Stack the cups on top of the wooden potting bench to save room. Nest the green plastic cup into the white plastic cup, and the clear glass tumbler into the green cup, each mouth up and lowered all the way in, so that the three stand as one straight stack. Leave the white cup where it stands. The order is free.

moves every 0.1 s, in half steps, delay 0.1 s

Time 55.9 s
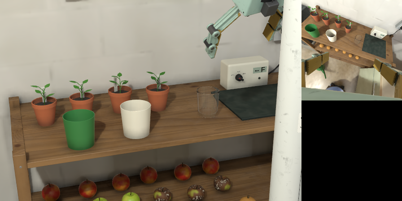C522 R561593579486584552590488542176e597432463

hold
R488504508
R471510518498500502500
R449518534494500501500
R431526544492500500500
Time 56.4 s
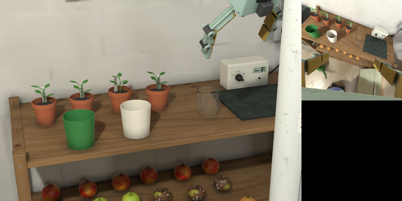C522 R555595583486585551590489542176e594433469

R417530551491500502500
R413532550491500502500
R408532543491498504500
R402532535493496505491
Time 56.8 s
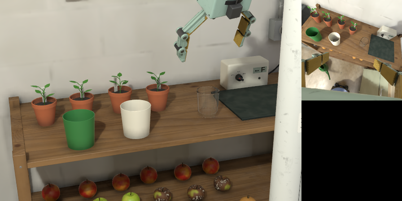C522 R537601593487589544590492542176e582437486

R400532525495494503500
R398534514495494503485
R396534507497492503500
R397534503497490503494
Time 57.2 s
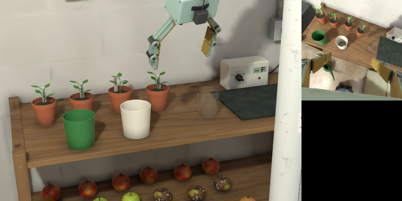C522 R516608597486591540589494545161e569442498

R398532499497490503500
R397534501495492505494
R397534501495492505500
R397534501495492503495
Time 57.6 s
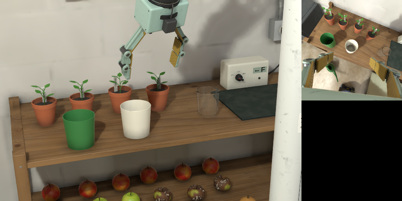C522 R494615597484592536586496550150e556449506

R398534499497492503500
R395532501497492503494
R397532501495494503500
R397532501495494503492
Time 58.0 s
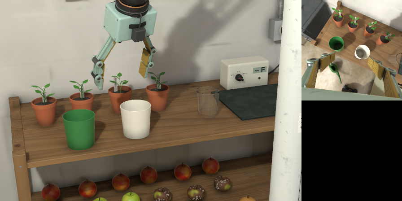C522 R472622598483593532584497554138e542457512

R397534501495496503500
R397534503497496503500
R408542506497496503500
R426552510497498503500
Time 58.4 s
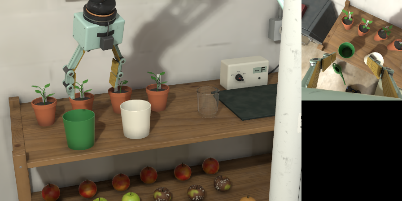C522 R452629598483595528583498556130e527467517

R447556515
R470552514499500504500
R490534510
hold
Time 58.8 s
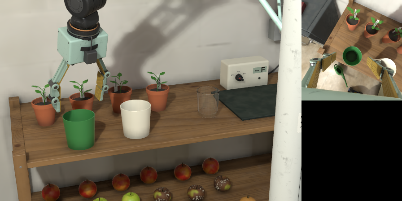C522 R444640601483595526583499556130e519475523

R502500500502500502500
hold
R500500500
hold
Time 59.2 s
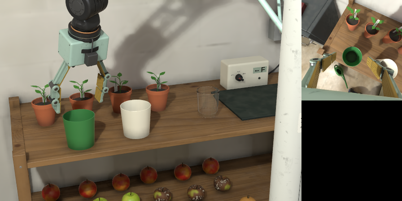C522 R444640601482595527583500556130e519475523

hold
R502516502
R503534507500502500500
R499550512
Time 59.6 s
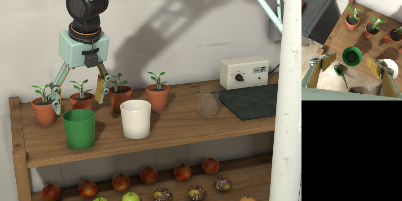C522 R444643601482595527583500555130e518477524

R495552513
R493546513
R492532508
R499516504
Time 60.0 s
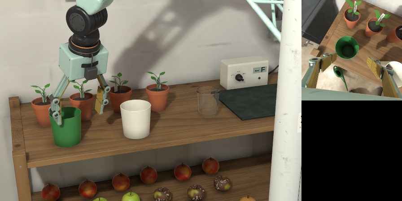C522 R442652604482595527584501555130e514483528

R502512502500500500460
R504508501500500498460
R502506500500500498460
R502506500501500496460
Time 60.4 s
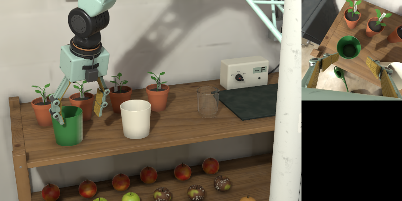C522 R442652604481594526583502555112e515483529

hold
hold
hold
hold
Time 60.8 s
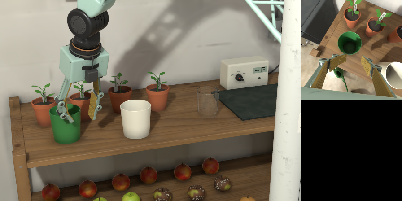C522 R443653604482595527584501555084e514483529

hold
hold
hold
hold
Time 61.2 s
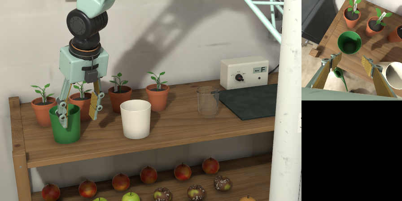C522 R443653604482595527584500555089e514483529

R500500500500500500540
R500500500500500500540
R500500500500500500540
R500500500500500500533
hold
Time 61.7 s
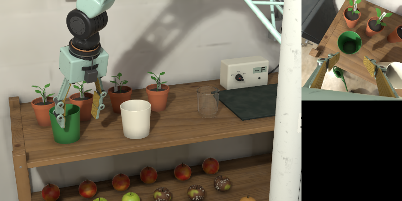C522 R443653604482595527584500555119e514483529

hold
R498500502
R486500507
R473500512
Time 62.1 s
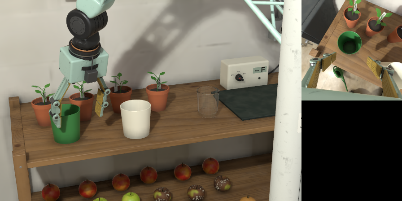C522 R442653604482595527584500555130e513484529

R463500520
R458500530
R463500537502500502500
R469500538
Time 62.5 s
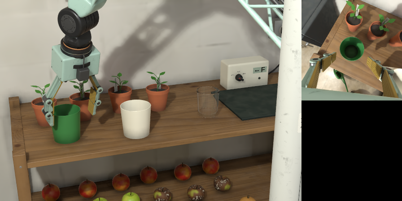C522 R434653609483595526584500555130e510489532

R478500532
R483500523
R491498512
hold
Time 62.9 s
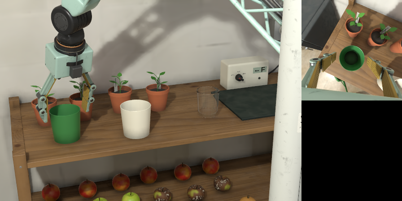C522 R430653615482595526584500555130e508492534

hold
R500500500502498500460
R500500500502498500460
R500502500500500500460
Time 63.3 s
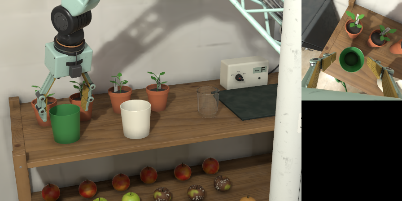C522 R430653615482594527583500556130e508492534

R500500500500500500460
R500500500500500500471
hold
hold
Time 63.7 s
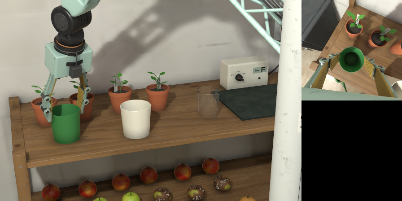C522 R430653615482594527583500555096e508492534

hold
hold
R500500500500500500490
hold
hold
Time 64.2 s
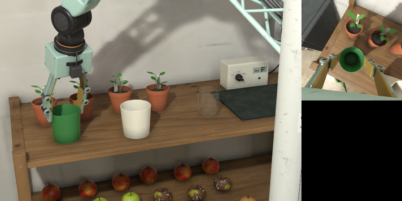C522 R430653615482594527583500555095e508492534

R500478500
R502452500
R506424499
R512410503500502500500
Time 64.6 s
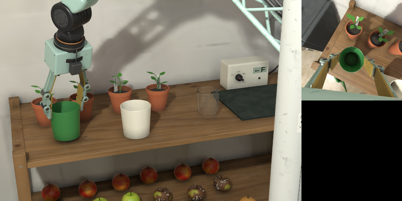C522 R430646615481594528583500555095e511487531

R528406504
R546410504498504500500
R570428508498508500500
R590448508498510500500
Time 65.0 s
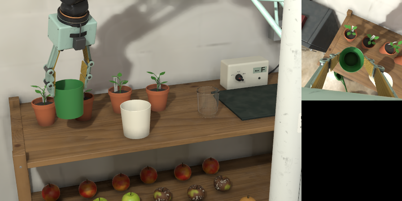C522 R437627616481594528585501553095e522475526

R606472512498510498500
R612490511498512498500
R614504513499514496500
R612506513499514496500
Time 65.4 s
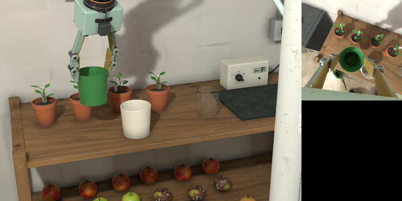C522 R459622619483594530588502547095e535467525

R608506510499512496500
R598506510498512498500
R578504507498510498500
R554504506499508496500
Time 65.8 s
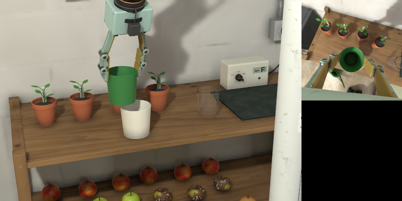C522 R481623621485594531592502539095e545462526

R528502502
hold
hold
hold
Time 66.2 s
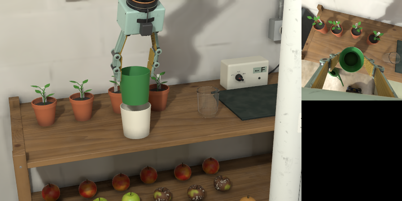C522 R486624621488594530593500537095e546462526

R500518502
R497536503
R497552503
R500554500
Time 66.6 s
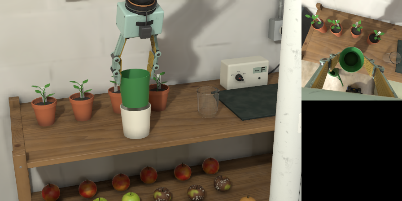C522 R486629622488595530593500537095e544465529

R500548500
R500538500
R500526498
R500518498
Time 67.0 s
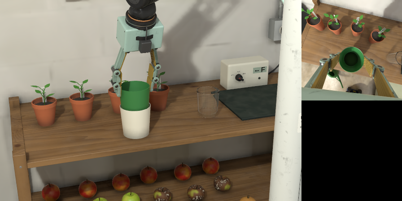C522 R486638622488594531593500537095e541469533

R500510500
R500504500500500500531
hold
hold
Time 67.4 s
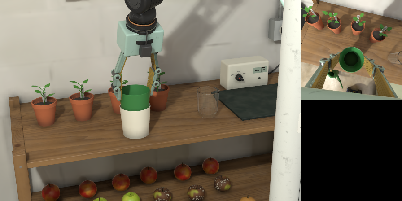C522 R486640622488594531593500537095e540470534

hold
hold
hold
hold
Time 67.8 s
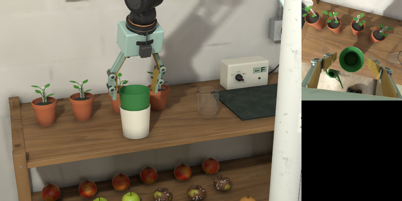C522 R486640622488594531593500537126e540470534

hold
R501478496
R504454493
R512430490500502500500
R525428497500504500493
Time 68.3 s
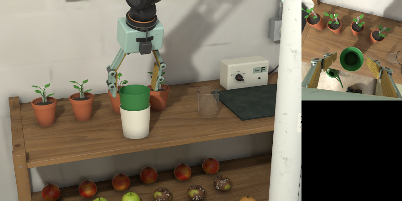C522 R487633621488594531593500537127e544465529

R551446518498508500500
R578472538498512500462
R592494554498514500500
R598498555498514500460
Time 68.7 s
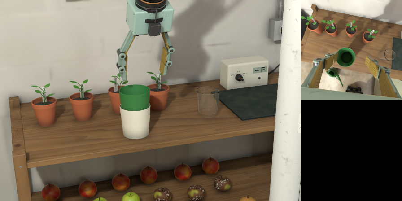C522 R499624626489594531595501530105e553461528

R598500557500516498460
R596504556500516498460
R594514554500516498460
R595526552500516498460
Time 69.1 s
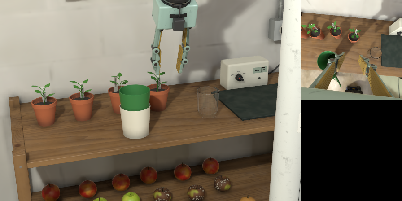C522 R519624637492595531598501520047e562462535

R589540551501516496460
R583550549503514497500
R580556547503512497500
R575556541502512498500
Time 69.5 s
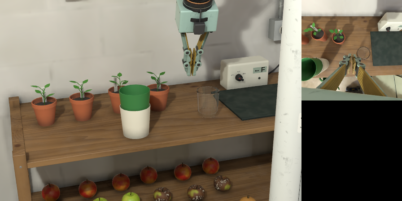C522 R537633648496595531599501510000e568468546

R560546534502510498500
R544534524503508497500
R522516511
R505506503
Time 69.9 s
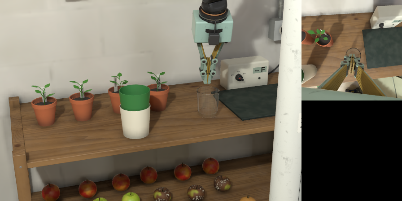C522 R549642654498595531600501504000e572473553

hold
hold
R500520508
R500540516
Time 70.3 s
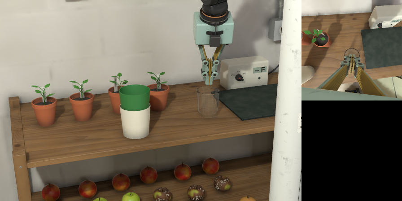C522 R549642654499595532600500504000e571474553

R499560522498500500500
R500560520
R500556516
R500550510
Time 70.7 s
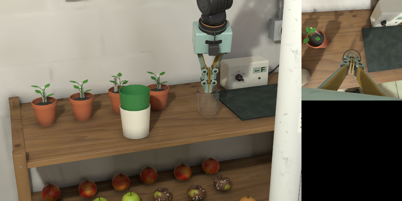C522 R549654658499595531600500503000e569483562

R499544504
R500542500
R500540500
R500532500502500500530
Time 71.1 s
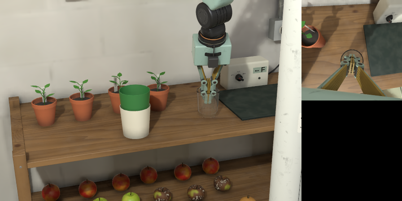C522 R549664659499595531600500503000e568488567

R500516500
hold
R500496498
hold
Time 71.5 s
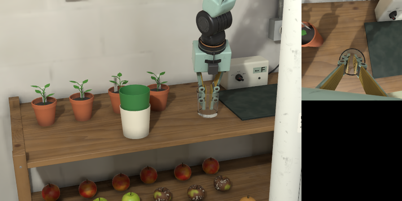C522 R549667659499595532600500503017e568489568

hold
hold
hold
hold
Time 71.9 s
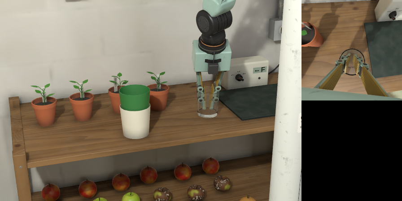C522 R549667659499595532600500503021e568489568

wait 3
R500480500
R500456500
R500426500
R500412500
R498402500
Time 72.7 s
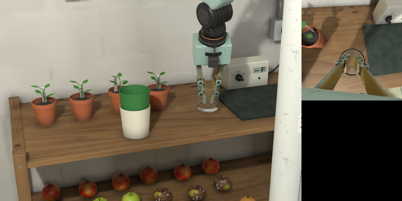C522 R549656659499595532600500503021e570481561

R492398498
R481400492498498500500
R469406485498496500500
R451418473500492500500
